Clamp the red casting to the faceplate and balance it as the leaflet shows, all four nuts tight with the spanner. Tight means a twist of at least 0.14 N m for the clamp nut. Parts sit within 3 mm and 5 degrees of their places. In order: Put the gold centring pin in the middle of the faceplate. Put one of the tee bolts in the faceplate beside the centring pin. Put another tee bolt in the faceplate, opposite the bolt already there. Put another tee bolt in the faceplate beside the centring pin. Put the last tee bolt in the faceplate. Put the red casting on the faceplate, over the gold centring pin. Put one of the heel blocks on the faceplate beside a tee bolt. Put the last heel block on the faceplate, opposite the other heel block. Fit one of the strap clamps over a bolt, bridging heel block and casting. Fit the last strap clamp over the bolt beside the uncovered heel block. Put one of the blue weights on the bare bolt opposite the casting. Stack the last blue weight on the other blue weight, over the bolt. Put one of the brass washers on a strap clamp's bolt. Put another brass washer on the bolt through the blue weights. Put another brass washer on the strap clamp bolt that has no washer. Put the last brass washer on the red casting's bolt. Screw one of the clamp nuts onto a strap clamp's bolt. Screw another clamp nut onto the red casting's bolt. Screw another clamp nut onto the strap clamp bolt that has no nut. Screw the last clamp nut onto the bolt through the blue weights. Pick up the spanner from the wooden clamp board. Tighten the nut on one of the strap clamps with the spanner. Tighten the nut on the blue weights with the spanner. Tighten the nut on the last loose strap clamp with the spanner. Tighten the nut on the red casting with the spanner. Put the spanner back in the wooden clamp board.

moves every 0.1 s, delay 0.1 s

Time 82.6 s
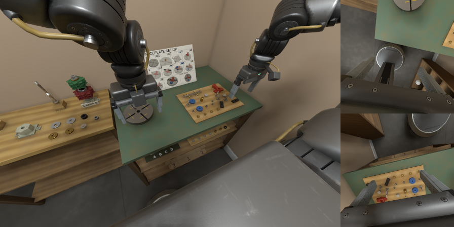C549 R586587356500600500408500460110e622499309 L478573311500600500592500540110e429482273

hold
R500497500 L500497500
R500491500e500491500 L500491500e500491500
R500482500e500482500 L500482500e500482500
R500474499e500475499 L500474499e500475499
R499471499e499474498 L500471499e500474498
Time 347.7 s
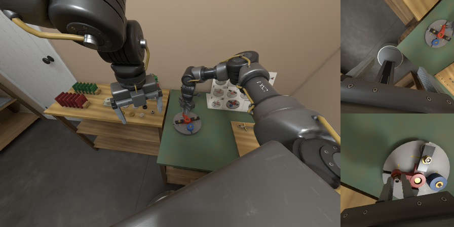C549 R528654384500600499568500427021e571553354 L478573311500600500592500540110e428482273

R500500500500439500500
R500500500500439500500e497495501
R500499500500439500500
R500500500500440500500e500499501
R499500500500439501500e502501500
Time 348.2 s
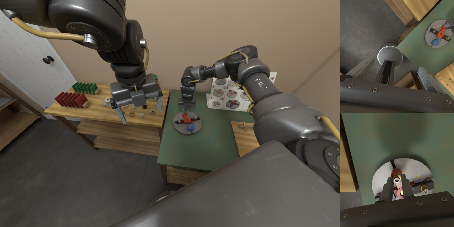C549 R528654385501600500599499512021e569549355 L478573311500600500592500540110e429482273

R500500500500439500500
R500500500500438500500e500500500
R500499500500439500500
R500500500500440500500e503502501
R500500500500451500500
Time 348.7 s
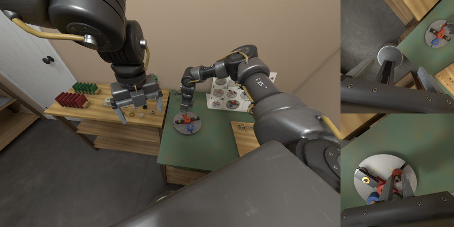C549 R528654385501600500540500592021e569549355 L478573311500600500592500540110e429482273

R500500500500474500500
hold
R500499499500499500500
R500499499500500500479
hold
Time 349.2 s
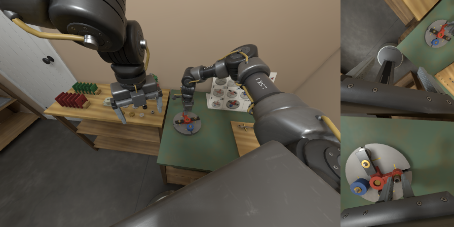C549 R528654385500600501487500599021e569549355 L478573311500600500592500540110e429482273

R500500500
hold
hold
hold
R500500500500513500500
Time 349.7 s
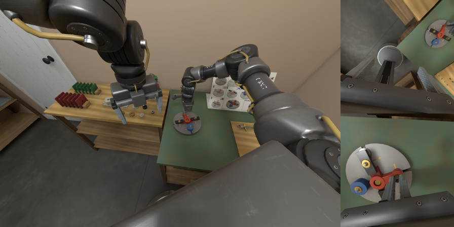C549 R528654385500600500487500599012e569549355 L478573311500600500592500540110e429482273

R500500500500535500500
R500500500500552500500
R500500500500559500500
R500500500500561500500
R500500500500562500500
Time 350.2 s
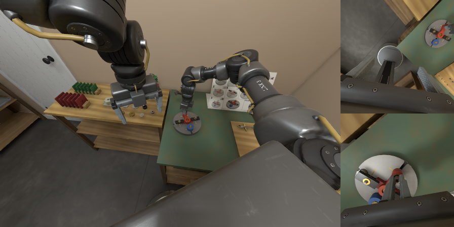C549 R528654385500600500554500584012e571553355 L478573311500600500592500540110e429482273

R500500500500562500500
R500500500500561500500
R501500500500561499500e503509498
R501500500500561499500
R501500500500560499500
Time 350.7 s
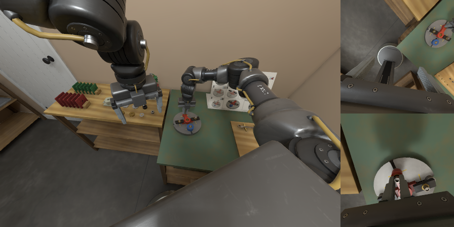C549 R528654385500600500600500505012e573559354 L478573311500600500592500540110e429482273

R500500500500561500500
R501500499500561500500e501503500
R501500499500561499500
R501500500500561499500e498497501
R500501500500562499500
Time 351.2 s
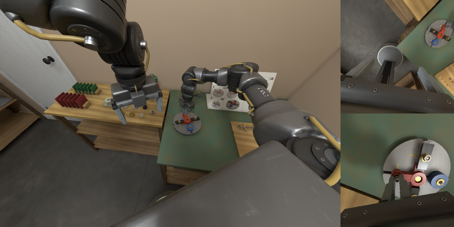C549 R528654385499600500546500411012e575563353 L478574311500600500592500540110e429483274

R501500500500561499500e501499499
R501500499500561500500e500499501
R501500499500562500500
R500500499499562500500e498500501
R500500499499549500500
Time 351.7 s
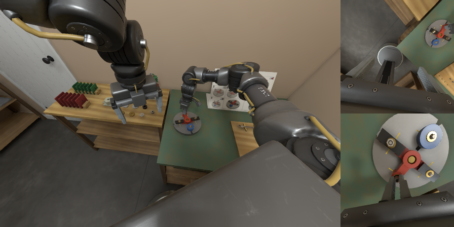C549 R528654385499600500446500416012e575563353 L478573311500600500592500540110e429482273

R500500499499526500500
hold
hold
hold
R501500499500500499510
R501500499500500499509
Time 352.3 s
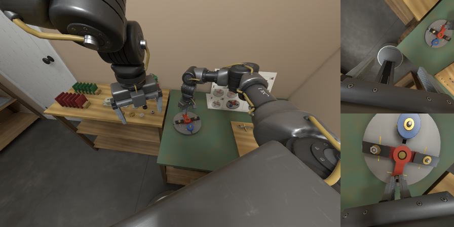C549 R528654385499600500421499439012e575563353 L478574311500600500592500540110e429483273

hold
hold
R499500500500487500500
R499500500500465500500
R499499500500448500500e497489502
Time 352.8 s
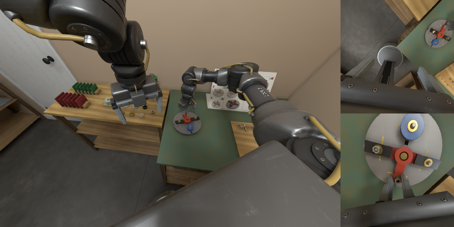C549 R528654385500600500428500430021e575563353 L478573311500600500592500540110e428483274

R500499500500440500500
R500499500500438500500
R500500499500439500500
R500500499500439500500e495487502
R500500500500440500500
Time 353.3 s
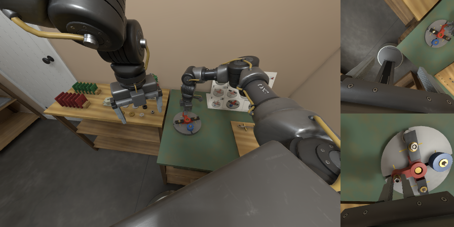C549 R528654385500600500512500401021e573558354 L478573311500600500592500540110e429482273

R500499501500439500500
R500500500500439500500
R500500499500439500500e494487502
R500499500500439500500
R500499500500439500500e496491501
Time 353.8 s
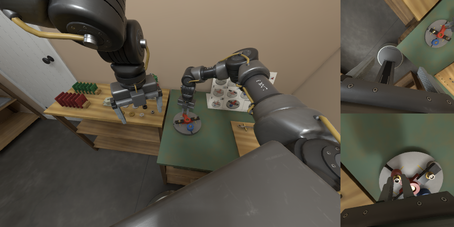C549 R528654384500600500595500470021e571552355 L478573311500600500592500540110e429482273

R500499500500439500500
R500500499500439500500e501501500
R500500500500439501500
R500501500500439501500e502501500
R500500500500438500500e501501501
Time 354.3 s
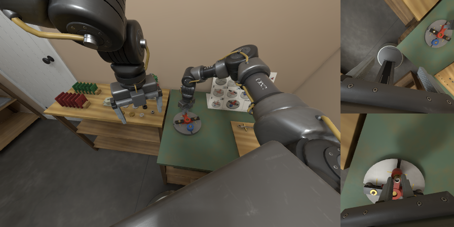C549 R528654385500600500574500567021e569549355 L478573311500600500592500540110e429482273

R500499500500439500500
R500500500500439500500e501501501
R500500500500452500500
R500500500500474500500
hold
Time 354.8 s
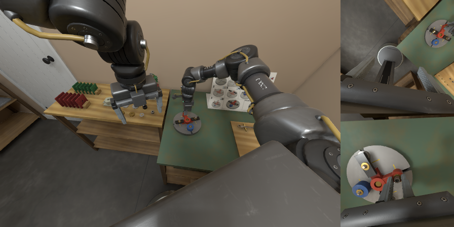C549 R528654385500600500490500599021e570550355 L478573311500600500592500540110e429483274

hold
R500499499500500500479
hold
R500500500
hold
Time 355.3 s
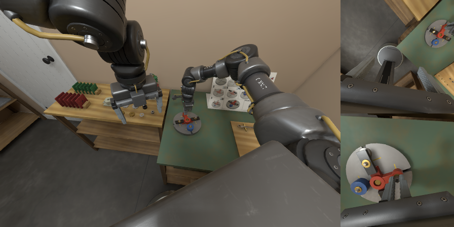C549 R528654384500600500486500599012e569549355 L478573311500600500592500540110e429482273

R500500500500513500500
R500500500500535500500
R500500500500553500500
R500500500500560500500
R500500500500561500500
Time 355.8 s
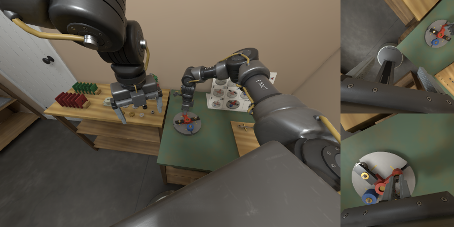C549 R528654385500600500536500593012e571552355 L478573311500600500592500540110e429482273

R500500500500561500500
R500500500500561499500
R500500500500561499500
R501500499500561499500
R501500499500561500500
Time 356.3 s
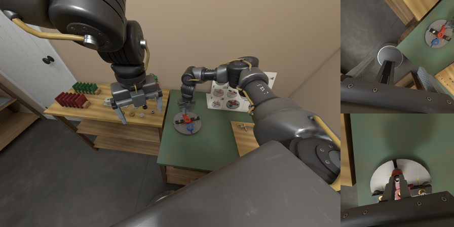C549 R528654385500600500597500526012e573558354 L478573311500600500592500540110e429482273

R501500500500560500500e504508498
R501500500500561500500
R500500500500561499500e500502499
R500500500500561499500
R501500500500561499500e499498500
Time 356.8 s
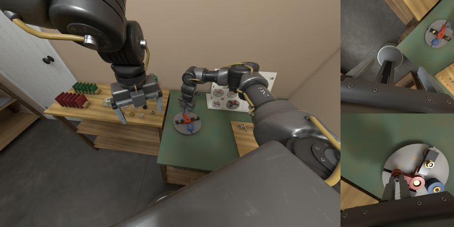C549 R528654385499600500564500423012e575563353 L478573311500600500592500540110e429482274

R501500499500562499500
R501500499500562500500e499499501
R501500499499561500500e500499500
R501500499499561500500e498498501
R501500499499561499500e498499500
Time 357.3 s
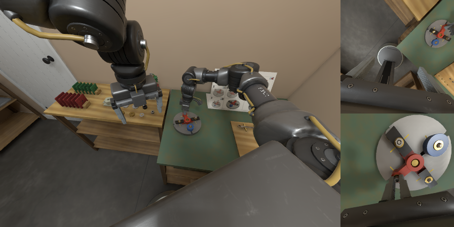C549 R528654385499600500474500403012e575563353 L478573311500600500592500540110e429482273

R501500499500549499500
R501500499500526500500
hold
hold
hold
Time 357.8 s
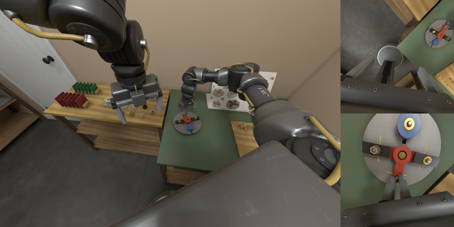C549 R528654385499600501421500439012e575563353 L478573311500600500592500540110e429482273

R500500499499500499510
R500500499499500499509
R500500499
hold
R499499500500487500500
R499499500500465500500
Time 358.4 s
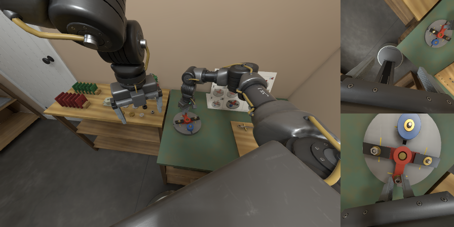C549 R528654384500600500421500439021e575563353 L478573311500600500592500540110e429482273

R500500500500447500500e498489501
R500500499500440500500
R500500500500438500500
R500500500500439500500
R500500500500439500500e495487502
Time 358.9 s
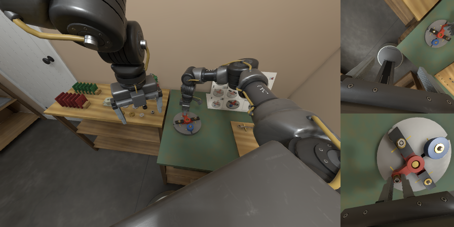C549 R528654384500600500480500402021e573559354 L478574311500600500592500540110e429483274

R500499500500439500500
R500499500500439500500
R500499500500438500500
R500500499500438500500
R500500500500439500500e494486502
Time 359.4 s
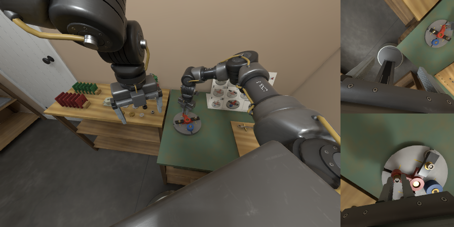C549 R528654385500600500581500442021e571553355 L478573311500600500592500540110e429483274

R500500500500439501500e497491500
R500499500500439501500
R500500499500439500500e502500500 Le500499500
R500500500501439500500e501501500 Le500499502
R500500500500439500500e501501501
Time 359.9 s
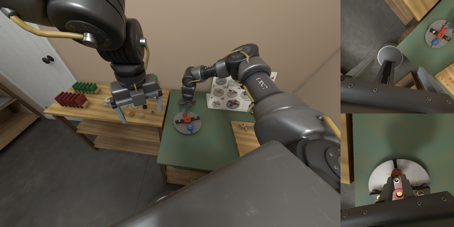C549 R528654384500600500591500541021e570549355 L478573311500600500592500540110e429482273

R500500500500438500500e501502500
R499500499500439500500
R500500500500440500500e500501500
R500499500500452500500
R500500500500473500500
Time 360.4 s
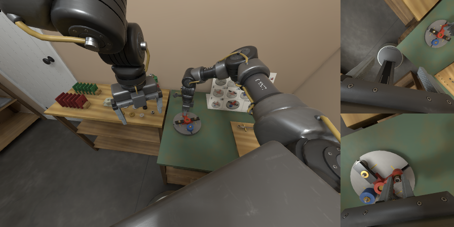C549 R528655384500600500520500598021e570550355 L478574311500600500592500540110e428483274

hold
hold
R500500499500501500479
hold
hold
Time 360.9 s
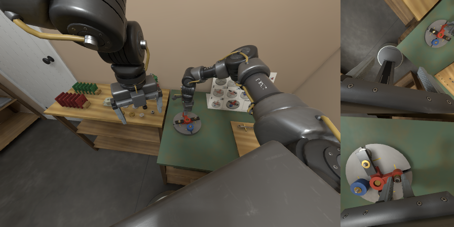C549 R528654384500600500486500599021e570550355 L478574311500600500592500540110e428483274

hold
hold
hold
R500500500500512500500
R500500500500534500500
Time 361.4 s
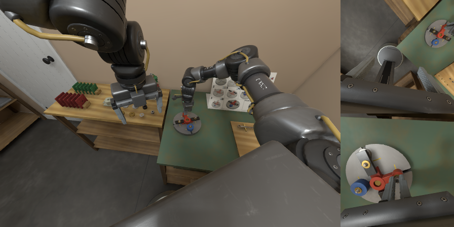C549 R528654384500600500488500599012e570550355 L478574311500600500592500540110e428483274

R500500500500553500500
R500500500500560500500
R501500500500561500500
R501500500500561500500
R501500500500561500500
